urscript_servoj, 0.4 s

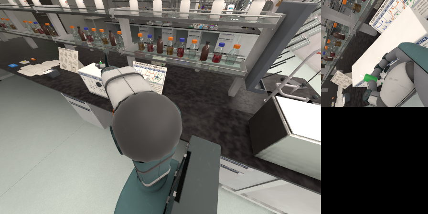R joints 35 -13 124 -4 120, 511 -291 1332, 100 -6 6, -2 -83 -56, 2, tips 18 35 106, 20 56 108, 6 46 62. Torso joints 642. Base. Head -66 46. Camera -28 99 1595, 29 -64 -72, -91 -41 0
servoj([0.6115, -0.2272, 2.1610, -0.0636, 2.1014])
rq_move(251)
set_thumb([0.018, 0.035, 0.106])
set_index([0.020, 0.056, 0.108])
set_middle([0.006, 0.046, 0.062])
set_torso([0.642])
set_base([0.000, 0.000, 0.0000])
set_head([-1.1494, 0.7981])

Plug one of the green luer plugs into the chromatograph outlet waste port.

servoj([0.6130, -0.2306, 2.1630, -0.0630, 2.1015])
rq_move(255)
set_thumb([0.020, 0.043, 0.102])
set_index([0.021, 0.048, 0.103])
set_middle([0.007, 0.046, 0.062])
set_base([0.101, 0.001, 0.0206])
set_head([-1.1465, 0.7980])
